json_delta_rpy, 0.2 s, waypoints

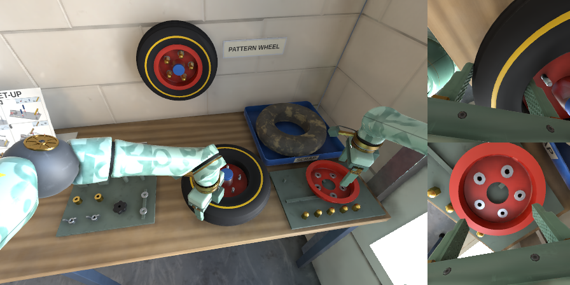R 440 -495 115, 0 0 -100, 87 -48 0, 95. L 399 -37 88, 0 0 -100, 77 -64 0, 73. Base. Head -9 47. Camera 112 -13 676, 67 -10 -73, -15 -99 0

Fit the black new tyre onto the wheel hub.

{"right": {"position": {"x": -0.7, "y": 0.1, "z": 0.5}, "rotation": {"roll": 0.0, "pitch": -0.1, "yaw": 0.0}}, "left": {"position": {"x": 0.3, "y": -1.2, "z": 0.5}, "grip": 0.79}, "base": {"forward": 0.1, "left": 0.0, "turn_left": 0.0}, "head": {"pan": -0.2, "tilt": -0.1}}
